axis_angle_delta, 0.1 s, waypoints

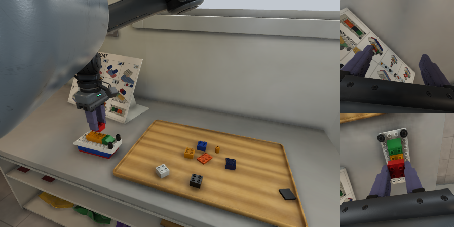R 405 -19 115, 0 0 -100, -91 41 0, 30. L 632 113 209, 0 0 -100, 0 100 0, 94. Base. Camera -158 -197 451, 87 -10 -47, -11 -99 2

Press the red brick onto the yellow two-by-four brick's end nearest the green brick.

right position: -0.2 0.0 -1.0; rotation: 0.10 -0.13 0.99 0.8; gripper: 1.7
left position: 0.0 0.0 0.0
base: 0.1 0.0 0.0
